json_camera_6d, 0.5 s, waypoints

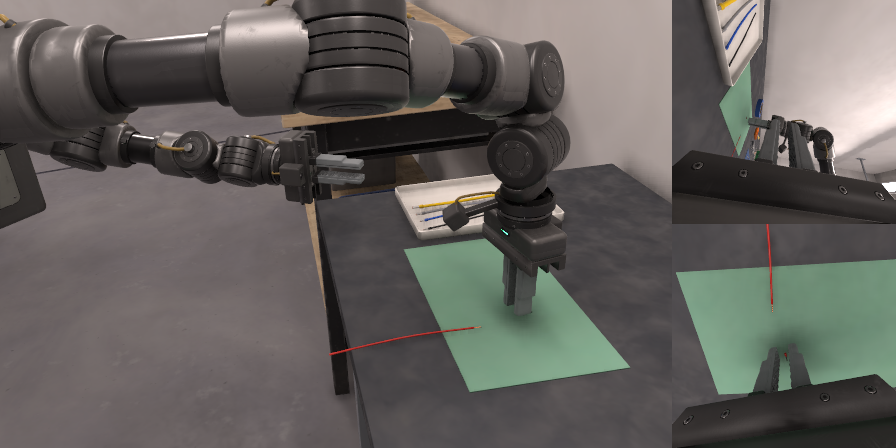R 235 99 781, 8 88 46, -30 -42 86, 14. L 31 -84 959, 92 11 -38, -8 -88 -46, 13. Camera 494, -8 -88 -46
{"right": {"position": [0.235, 0.099, 0.781], "rotation": [-0.951, 0.205, -0.231, -0.299, -0.421, 0.856], "gripper": 0.014}, "left": {"position": [0.031, -0.084, 0.959], "rotation": [0.384, -0.454, 0.804, -0.082, -0.884, -0.461], "gripper": 0.013}}

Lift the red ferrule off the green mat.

{"right": {"position": [0.239, 0.109, 0.788], "rotation": [-0.953, 0.205, -0.223, -0.291, -0.418, 0.860], "gripper": 0.014}, "left": {"position": [0.030, -0.084, 0.959], "rotation": [0.385, -0.456, 0.802, -0.083, -0.883, -0.463], "gripper": 0.013}}
